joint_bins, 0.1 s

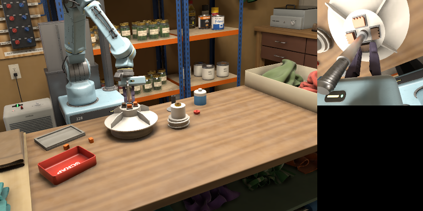R joints 2 23 24 119 -54 37 -112, 524 102 121, 32 -12 -94, -36 -93 0, 17. Torso joints 449. Base. Camera 1591 -224 521, -86 37 -37, 42 91 -6

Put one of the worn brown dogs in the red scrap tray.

129 127 130 127 130 130 125 30 128 128 128 128
